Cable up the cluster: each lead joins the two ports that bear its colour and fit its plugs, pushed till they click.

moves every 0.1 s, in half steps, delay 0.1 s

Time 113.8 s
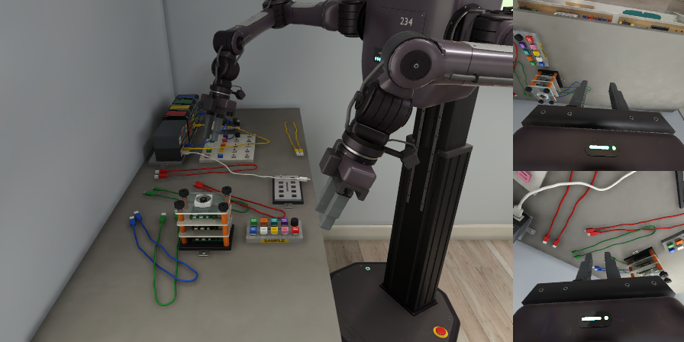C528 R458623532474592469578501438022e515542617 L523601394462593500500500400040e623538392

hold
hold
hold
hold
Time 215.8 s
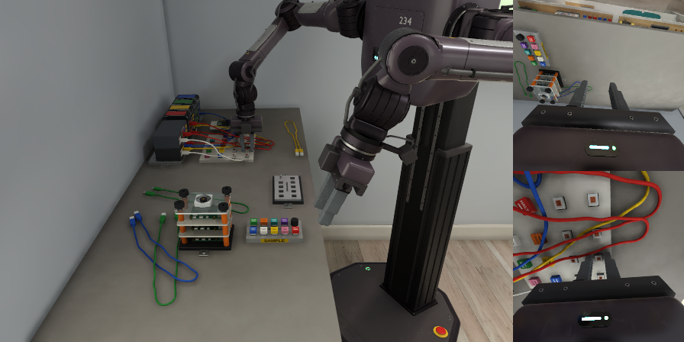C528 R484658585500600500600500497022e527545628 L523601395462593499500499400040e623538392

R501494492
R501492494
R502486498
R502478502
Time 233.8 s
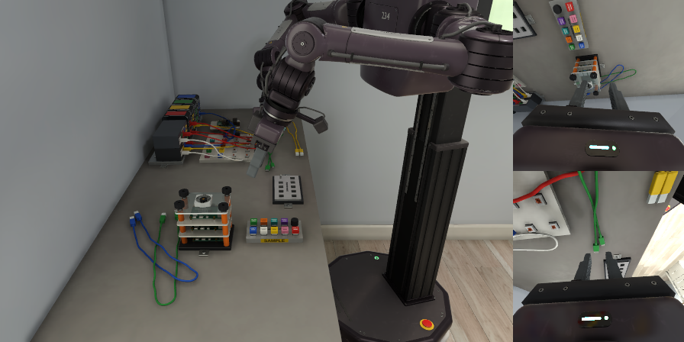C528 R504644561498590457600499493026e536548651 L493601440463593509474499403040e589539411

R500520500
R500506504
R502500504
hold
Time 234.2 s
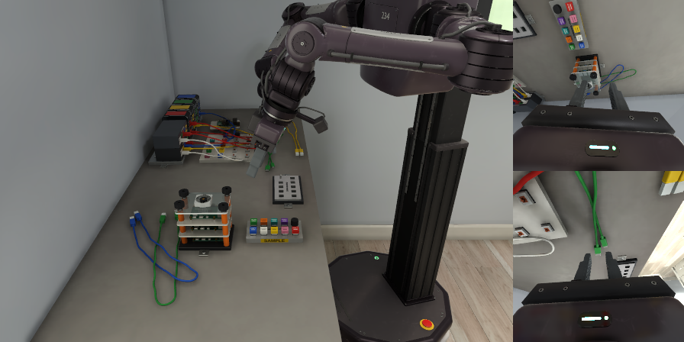C528 R504649560496590456600500491026e535551650 L493601440463593509474499403040e589539411

hold
hold
hold
R502500500
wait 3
R498508486502502500500
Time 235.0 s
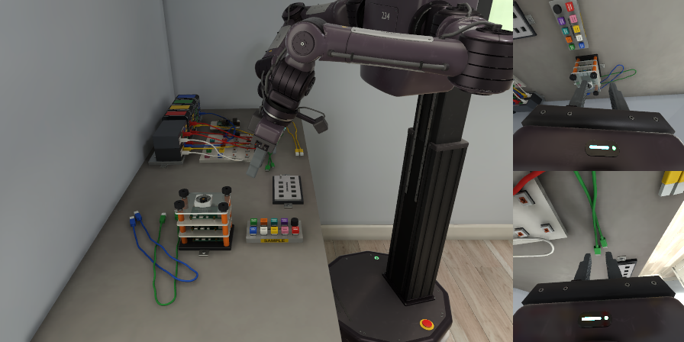C528 R504649559496590456600500491026e535551650 L493601440463593509474499403040e589539411

R497520474504502500500
R497528468504502500500
R495530468504504500500e465516459
R497530472e470514463
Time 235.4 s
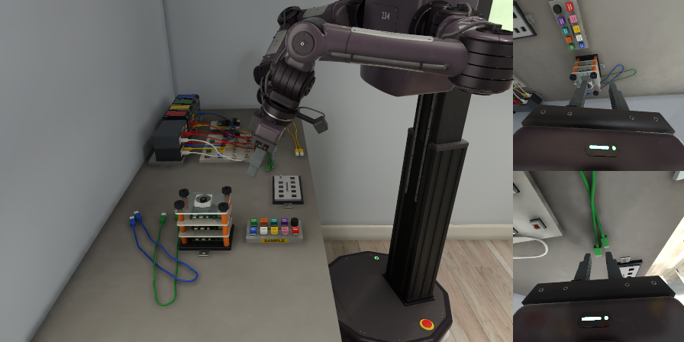C528 R503654554496591458599500489026e530554645 L493601440463593509474499403040e589539411

R498528482502502502500
R501520492
R502510498500500500500
hold
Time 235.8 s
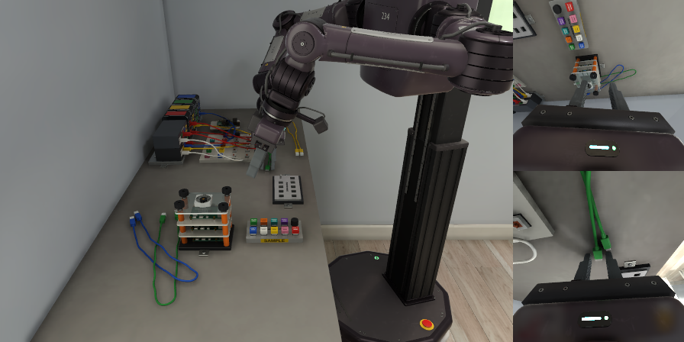C528 R502660550495591460599500488026e526556639 L493601440463593509474499403040e589539411

hold
hold
R500502502500500500473
hold
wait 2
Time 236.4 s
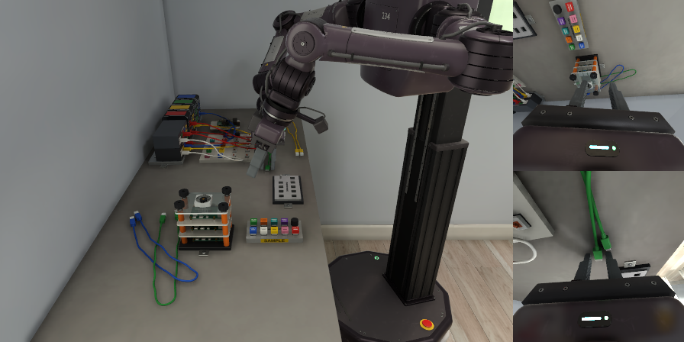C528 R502660550495591460599500488026e526557639 L493601440463593509474499403040e589539411

hold
hold
hold
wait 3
R506486501500498500500
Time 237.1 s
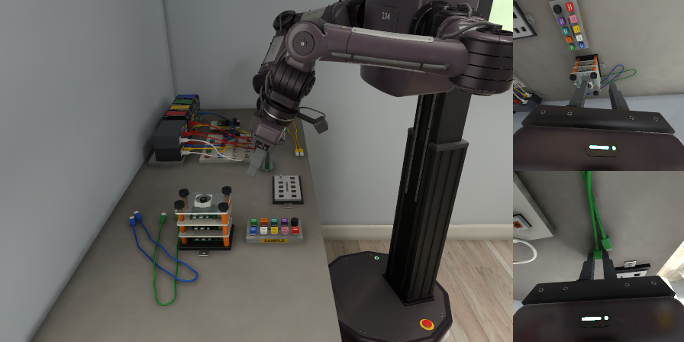C528 R502660550495591460599500488014e526557639 L493601440463593509474499403040e589539411

R510470503500494500500
R521462504500488500500
R535466504500482500500
R543480505500476500500
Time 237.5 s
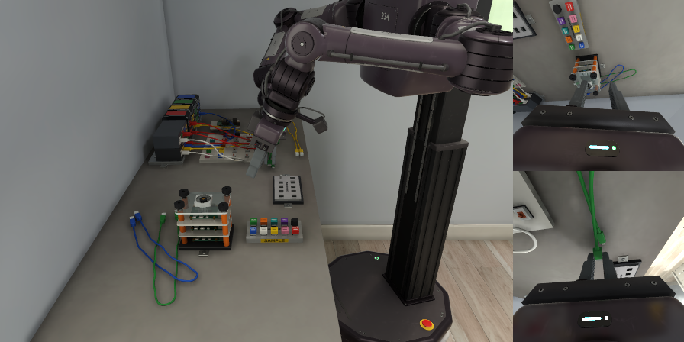C528 R506653551499591459600500496014e527553642 L493601440463593509474499403040e589539411

R547498505500474500500
R543516505500476500500
R537528504500480500500
R523532504500488500500e491508487
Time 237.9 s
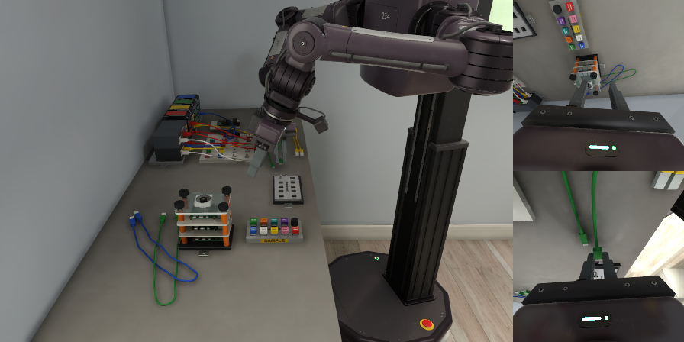C528 R514655552505592460599500513014e528554643 L493601440463593509474499403040e589539411

R512530503500494500500
R506518501
hold
hold
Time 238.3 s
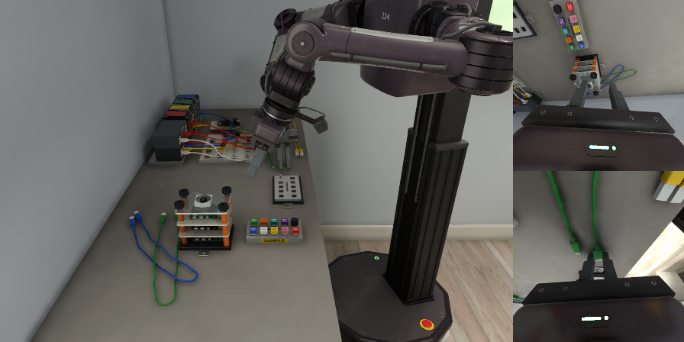C528 R517660552507591460599500517014e527555641 L493601440463593509474499403040e589539411

hold
R502500502
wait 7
R502498502500500500510
hold
hold
hold
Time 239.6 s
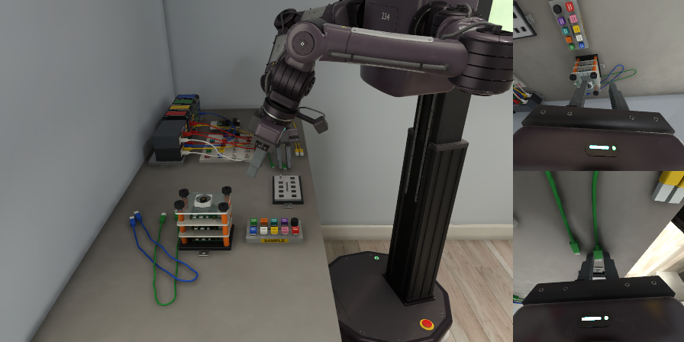C528 R517659552507591460599500517024e527555641 L493601440463593509474499403040e589539411

R500496502
R499482508 L502498502
R496464519
R483444530502502500500
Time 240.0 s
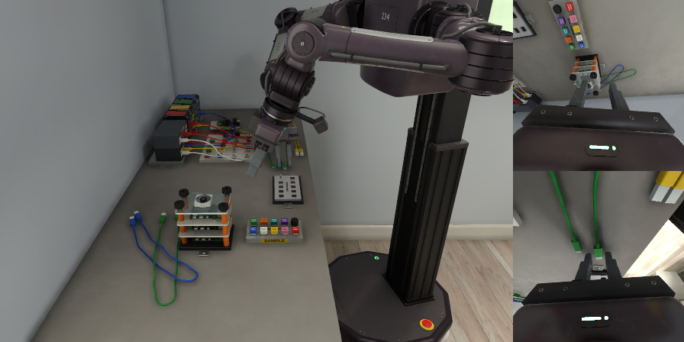C528 R516657553507591460599500517024e528554642 L493601440463593509474499403040e589539411

R470434537504506502500
R458450541508512501500
R456478537508512501500
R472508519504508500500
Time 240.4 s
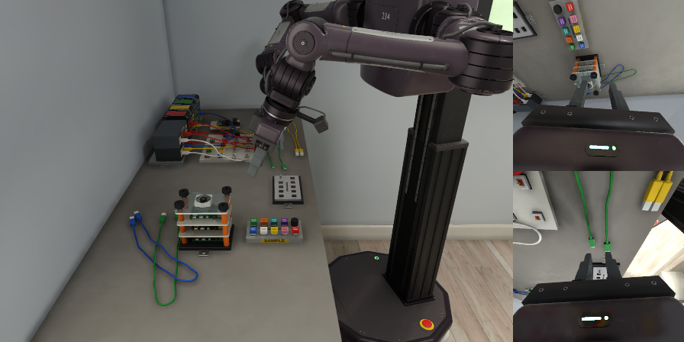C528 R509646561504593464599500511024e532548648 L493601440463593509474499403040e589539411

R491526507502502500500
R500520502
hold
hold
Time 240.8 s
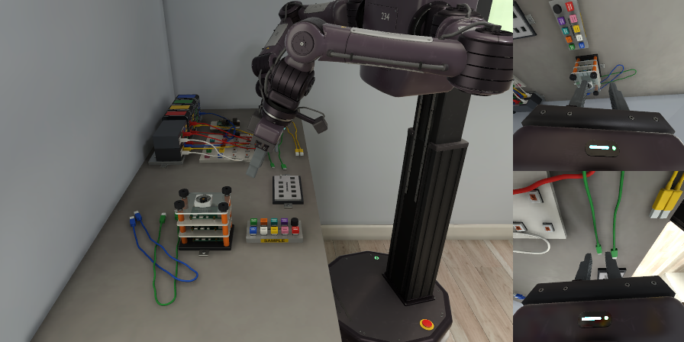C528 R506649563504594465600500509024e532549647 L493601440463593509474499403040e589539411

hold
R503520494496498500500
R503540488490494499500e489512487
R504544483492494499500
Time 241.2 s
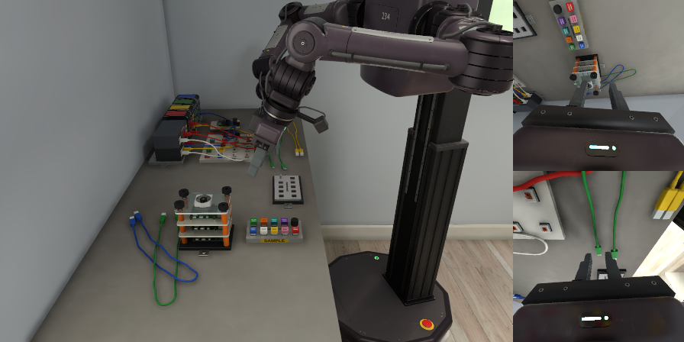C528 R507652562504593463599500510024e531550647 L493601440463593509474499403040e589539411

R502538484494496501500
R505528491
R504512498
R502504502
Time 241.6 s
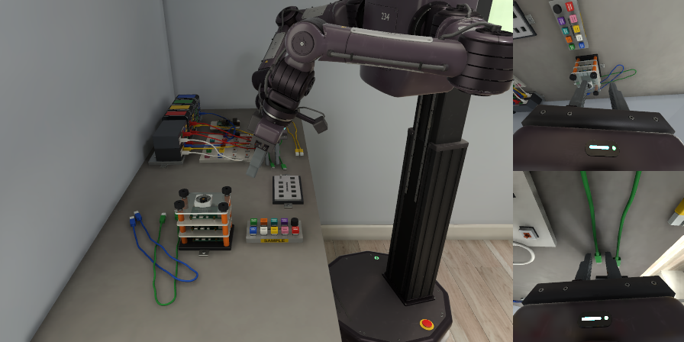C528 R507660559505591460599500513024e529553644 L493601440463593509474499403040e589539411

hold
hold
R502504502500500500475
hold
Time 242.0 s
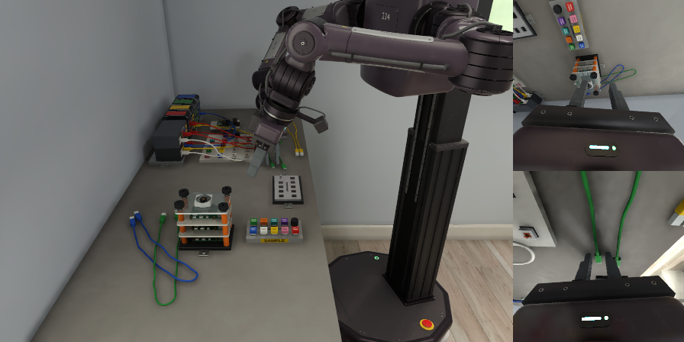C528 R507660559505591459599500513024e529554644 L493601440463593509474499403040e589539411

hold
hold
R500504500
hold
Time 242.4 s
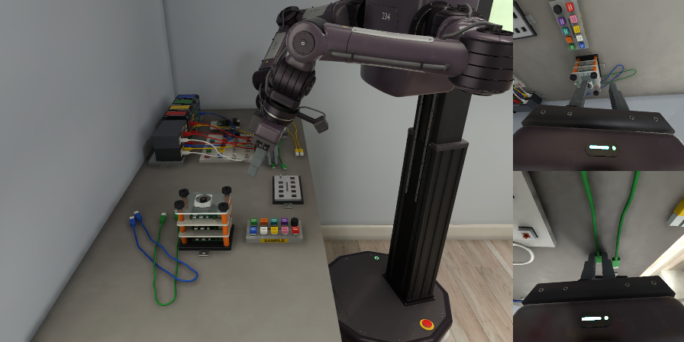C528 R507660559506591459599500513011e529554644 L493601440463593509474499403040e589539411

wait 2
R498484500
R498460500500504500500
R496430504498512500500
R491408509496520500500
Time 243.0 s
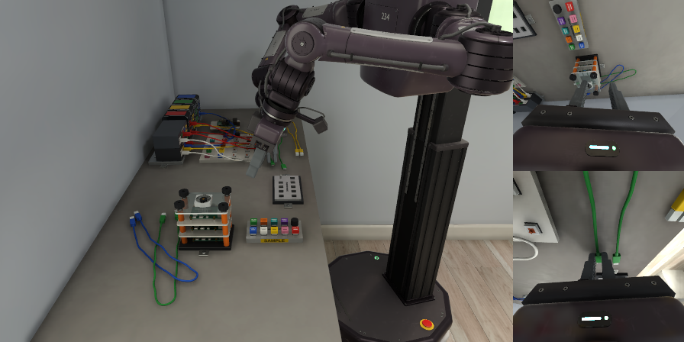C528 R506656559505591459599500512011e530552645 L493601440463593509474499403040e589539411

R487396513494528501500
R484392516494534501500
R480392518492536499500
R480394522492538501500
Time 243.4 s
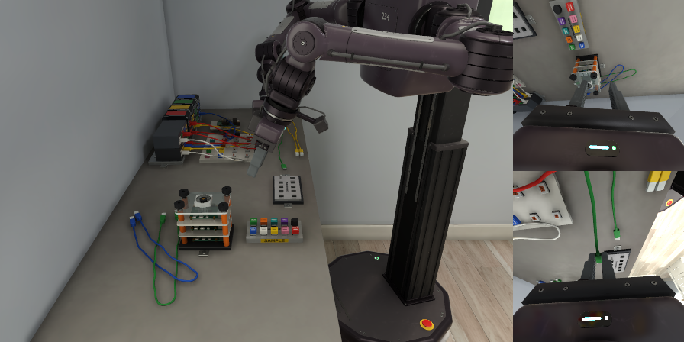C528 R503634561495590456600501491011e540545654 L493601440463593509474499403040e589539411

R479398532492538501500
R481402544492536503500
R482408558492536503500
R481416570492536503500
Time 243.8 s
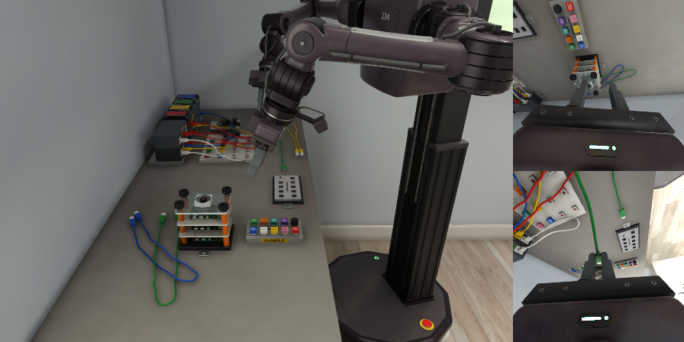C528 R498611569481587454593501463011e553541662 L493601440463593509474499403040e589539411

R482424578492534505500
R483432584492532505500e574510516
R481440589492532505500e569520509
R480448593494534505500
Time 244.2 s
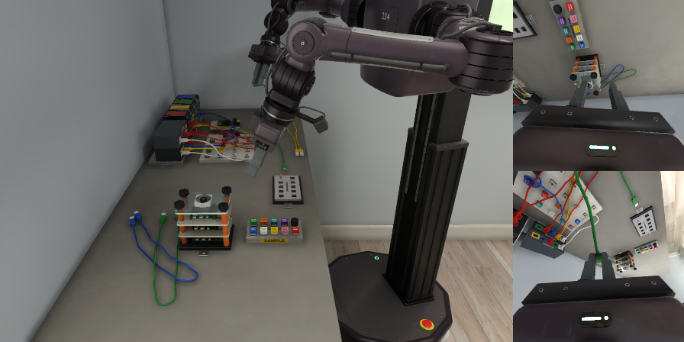C528 R494594586466583456580500440011e572542668 L493601440463593509474499403040e589539411

R474464597498536504500
R471484602500538502500
R465510602500540500500
R462532597502540498500
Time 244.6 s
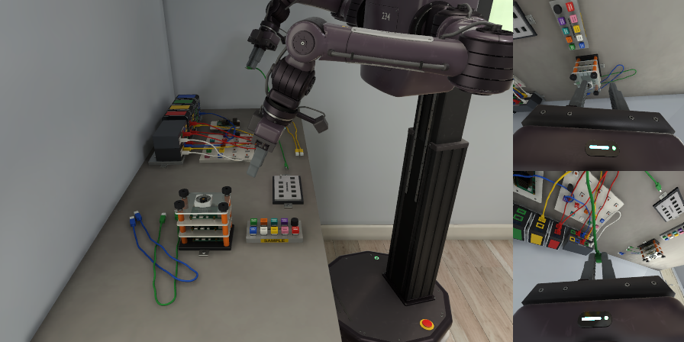C528 R488586607453581465560500420011e584545668 L493601440463593509474499403040e589539411

R461550589503538494500e494496501
R462560581503536494500e478498498
R462566579505534493500e476496501
R460566577503534494500e466488500
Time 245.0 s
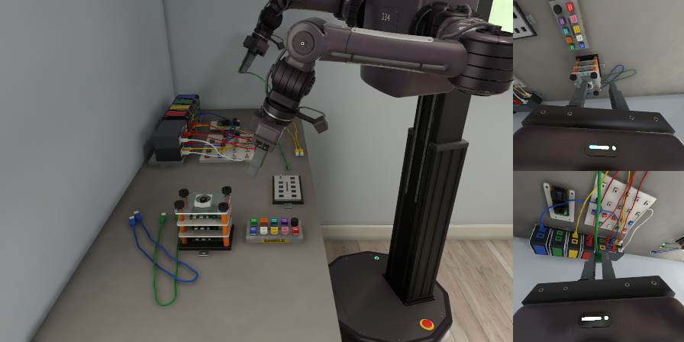C528 R480596628448583481535500406011e584545668 L493601440463593509474499403040e589539411

R462570575503532492500e458490499
R457568569503532492500e445494496
R450572562501528492500
R443576550501522492500
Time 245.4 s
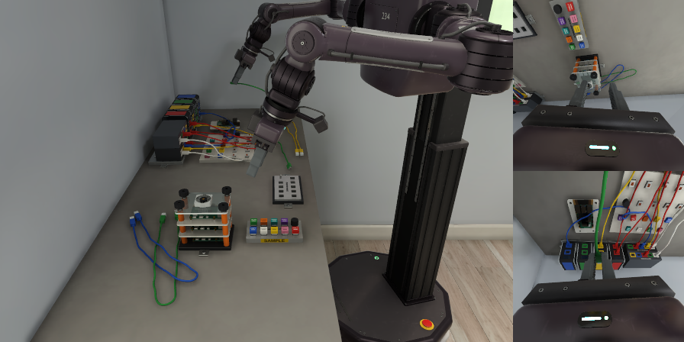C528 R469613646451587497507500400011e572543668 L493601440463593509474499403040e589539411

R435576535501516494500
R428576522501510494500
R424578508499504494500
R426578500499500494500
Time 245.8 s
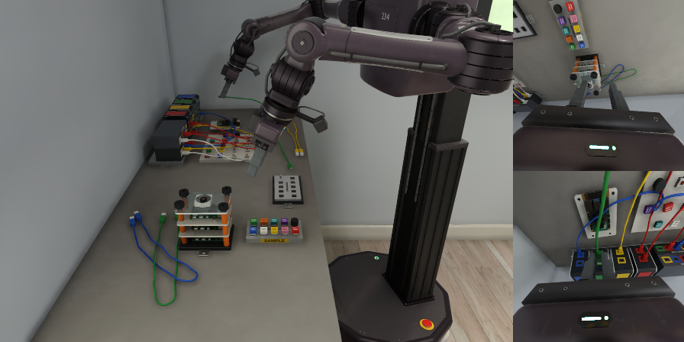C528 R456629654456590502497500400011e557543664 L493601440463593509474499403040e589539411

R433576497e403522440
R443570496
R459552496
R477536494
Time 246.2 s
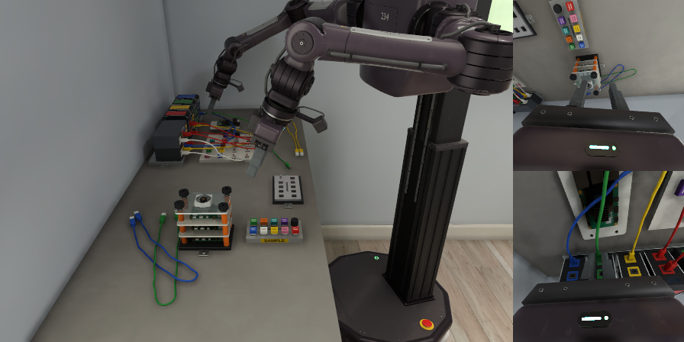C528 R440646655459591502496500400011e537547652 L493601440463593509474499403040e589539411

R489516495500500500500
hold
hold
hold
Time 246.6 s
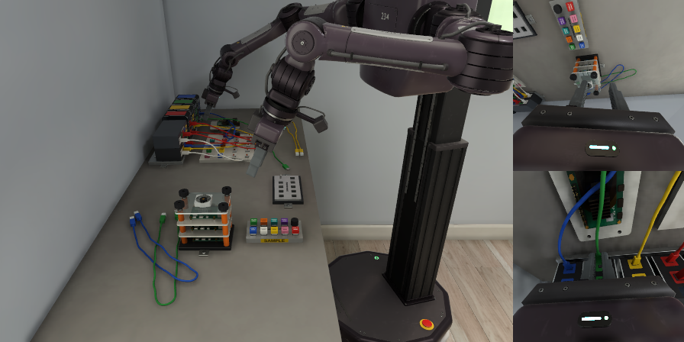C528 R437651655459591502496500400011e532551648 L493601440463593509474499403040e589539411

hold
hold
R504496498
R504496496
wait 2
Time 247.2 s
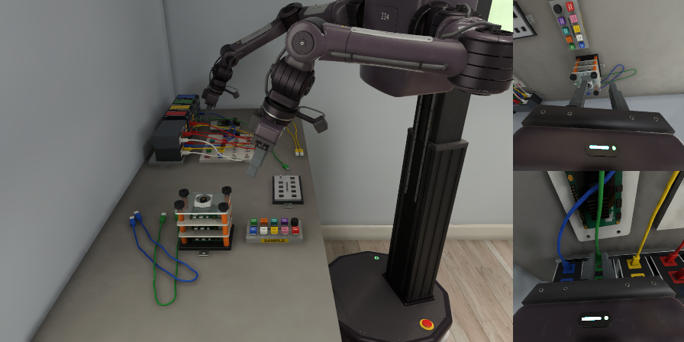C528 R437651654459591502496500400011e532551648 L493601440463593509474499403040e589539411

hold
R500498498
R496498498
R492498497
R492496499
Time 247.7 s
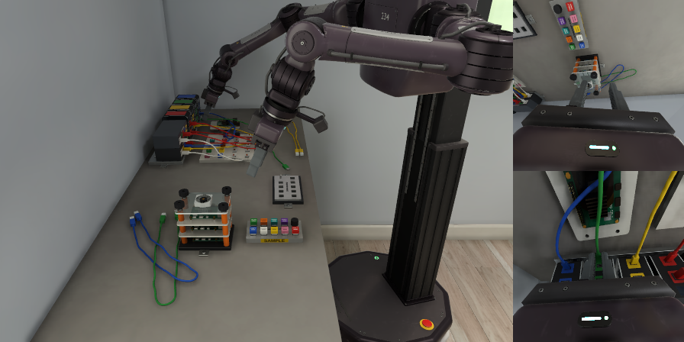C528 R436651654459591502496500400011e531551646 L493601440463593509474499403040e589539411

R492496499
R492498499
R492498499
R490498499
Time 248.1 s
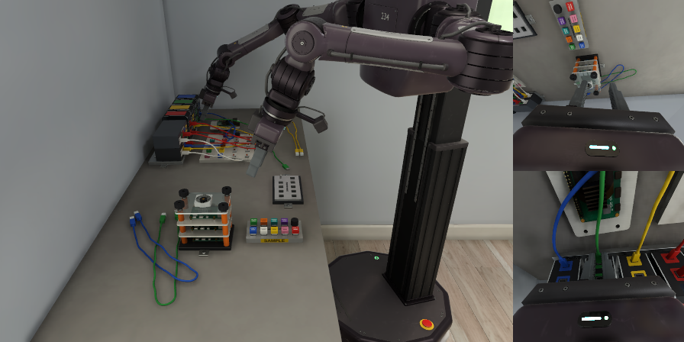C528 R434651654459591502496500400011e529552644 L493601440463593509474499403040e589539411

R486498500
R482498500
R478498500
R474498501
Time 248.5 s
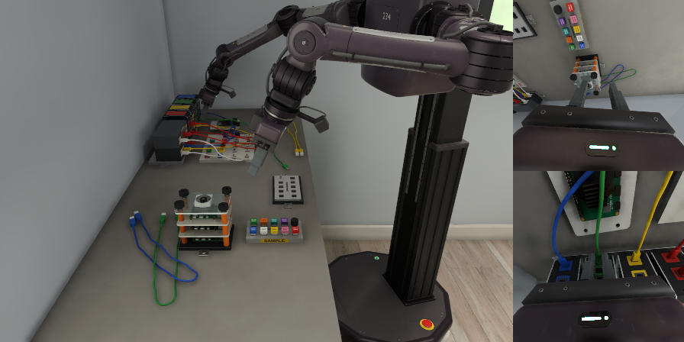C528 R434651654461592502496500400011e528553642 L494601440463593509474499403040e589539411

R470498501
R466498502
R498504502500500500500
hold
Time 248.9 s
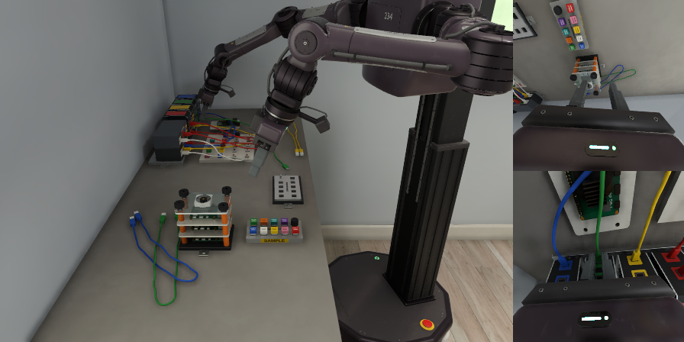C528 R433651654462593502496500400011e526553640 L494601440463593509474499403040e588539411

hold
hold
hold
hold
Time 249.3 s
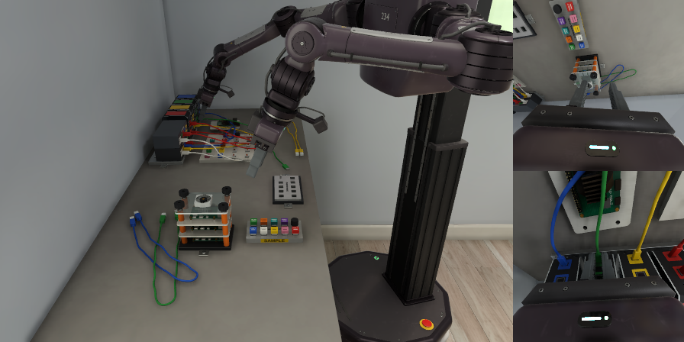C528 R433651654462592502496500400011e526553641 L493601440463593509474499403040e589539411

R510502499
R514502498
hold
hold
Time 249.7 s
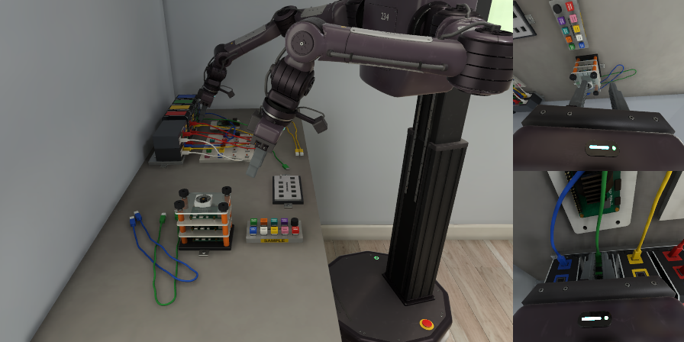C528 R433651654461592502496500400011e527552643 L493601440463593509474499403040e589539411

hold
R504496498500500500500
hold
R506496499
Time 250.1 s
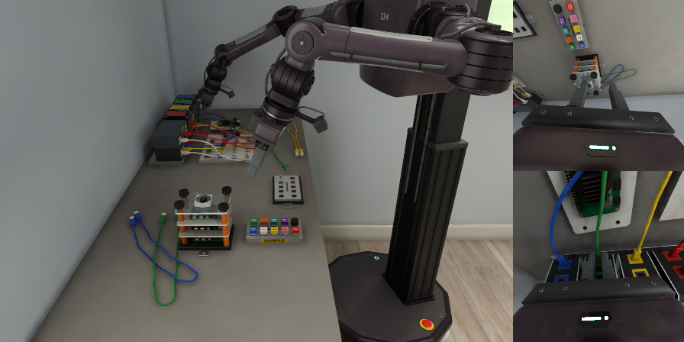C528 R433651654461592501496500400011e528553643 L493601440463593509474499403040e589539411

hold
R504496498
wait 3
R504496498500500500510
R504496498500500500505
hold
hold
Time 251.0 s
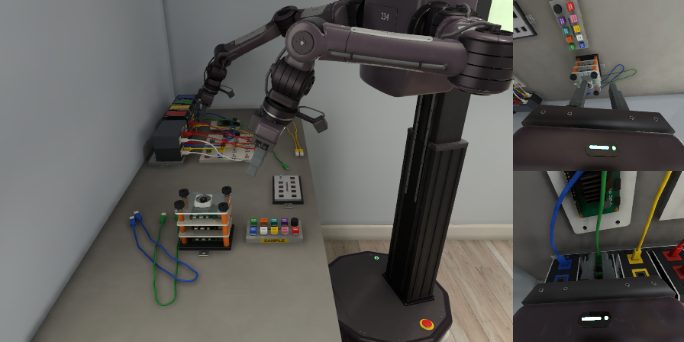C528 R433651654461592502496500400011e527553642 L493601440463593509474499403040e589539411

hold
hold
hold
hold
R506494501
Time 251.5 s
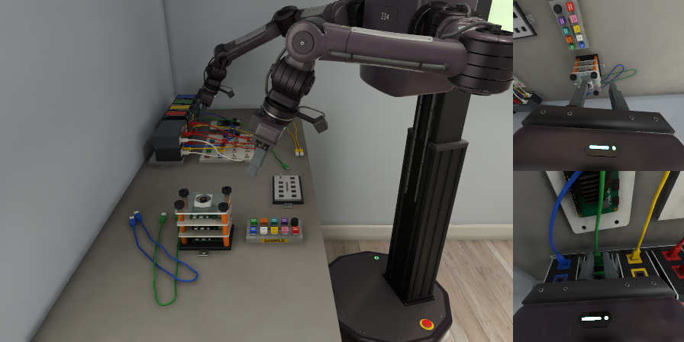C528 R433651654461592502496500400016e527553642 L493601440463593509474499403040e589539411

R520482502500500498500
R534464498500496498511
R543440485500488500500
R551426466500476500500
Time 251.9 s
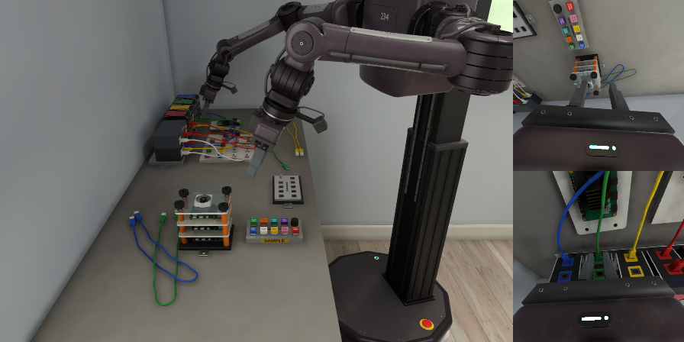C528 R437646653462593501498500400016e531549647 L493601440463593509474499403040e589539411

R556428444500462500500
R563440429498452500500
R568458420498448500500
R571472414498448500500
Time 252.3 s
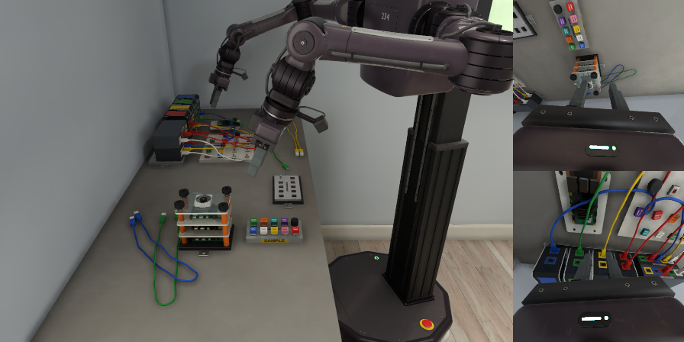C528 R450631641463592489528500404027e545543658 L493601440463593509474499403040e589539411

R573484412500450500500
R575490413500452498500
R575494413498452498500
R575498411498452500500
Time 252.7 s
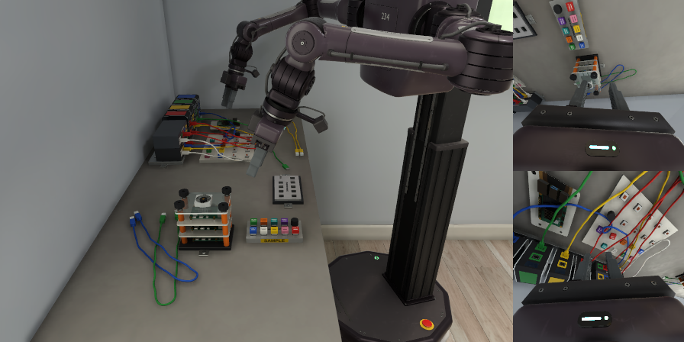C528 R466628622470592476561500421027e554542662 L493601440463593509474499403040e589539411

R575500411498452500500
R575498413498454500500
R573496416498454500500
R573498414498454500500
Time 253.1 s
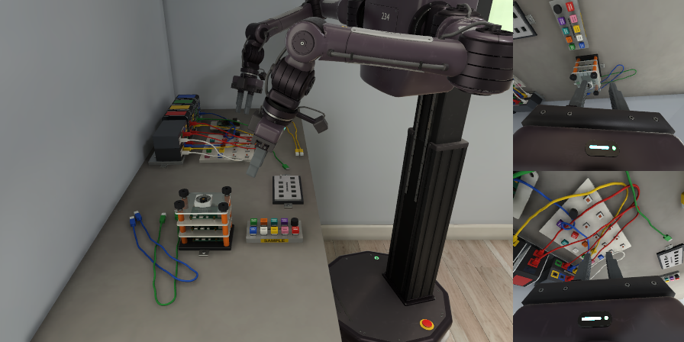C528 R484628600481592465588499452027e557542664 L493601440463593509474499403040e589539411

R575502413498454498500e475496489 Le496500502
R575506415500454498500e466496488
R573512416500456500500e458498482
R571520416498458500500e451500479
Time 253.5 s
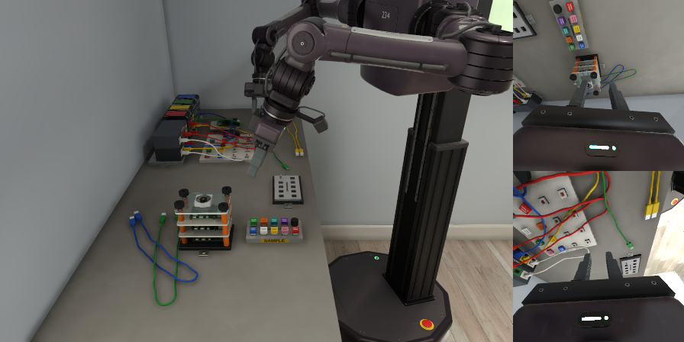C528 R498629583493592461598499481027e553542662 L493601440463593509474499403040e589539411

R570532420498460500500
R564544427498464500500
R556558440498470500500
R542564457500480500500
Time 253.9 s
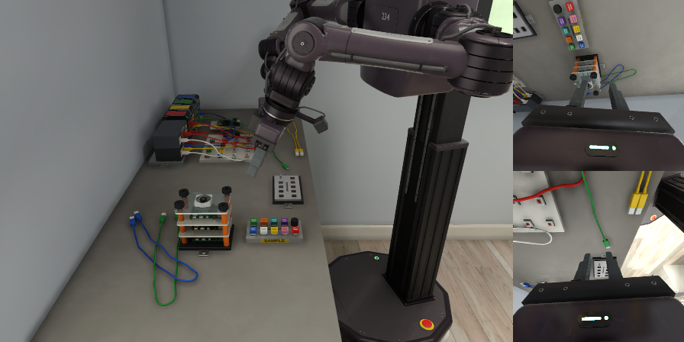C528 R512638566505591460599499510027e542543656 L493601440463593509474499403040e589540411

R522554478500490500500
R507540493
R502520502
hold
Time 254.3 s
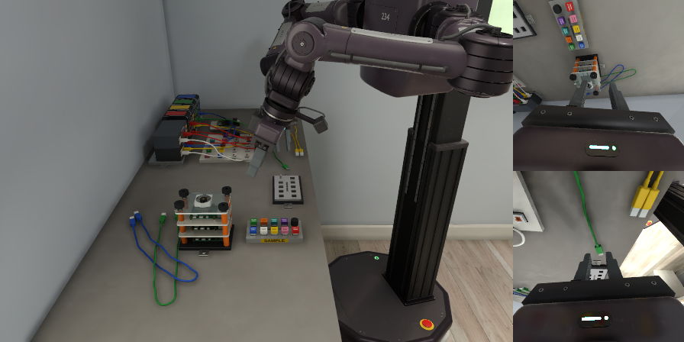C528 R516649562508591460598499517027e535548650 L493601440463593509474499403040e589540411

hold
hold
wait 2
R502500502
R502500504
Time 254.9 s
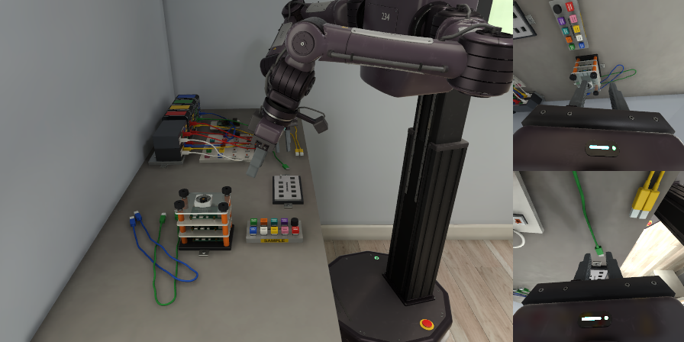C528 R516649562508591460599499517027e535548650 L493601440463593509474499403040e589540411

hold
hold
R502500498500498500500
R503510492500492500500
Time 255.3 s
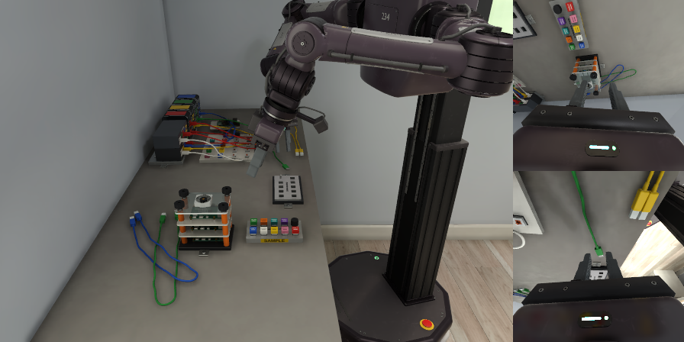C528 R516649562508591460598499518027e535548650 L493601440463593509474499403040e589540411

R504522483500486500500
R506530477498484502500
R505534475498486502500
R506532481500490502500e472514467
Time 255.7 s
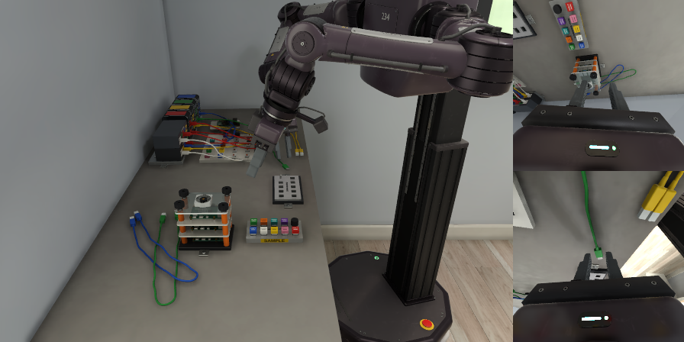C528 R517654558512591461596499527027e531550646 L493601440463593509474499403040e589540411

R506526485e479510474
R503518494
R502512500500500500500
R502504502
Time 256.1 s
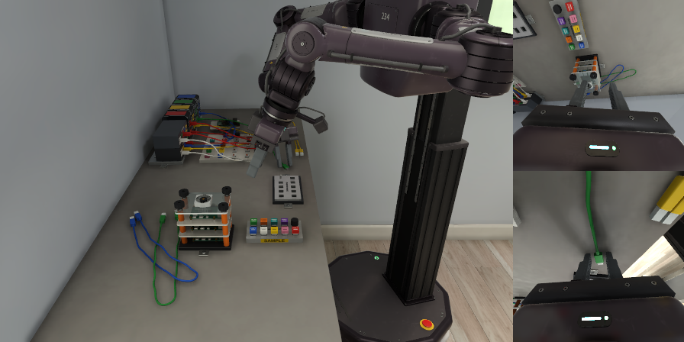C528 R518660555512591461595500530027e527553641 L493601440463593509474499403040e589540411

R502504502500500500473
hold
hold
hold
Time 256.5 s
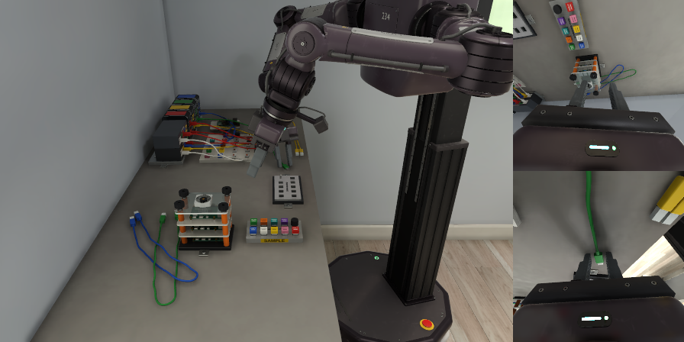C528 R517660555512591461595500530016e527553641 L493601440463593509474499403040e589540411

hold
hold
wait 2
R502484502
R500460502500502500500
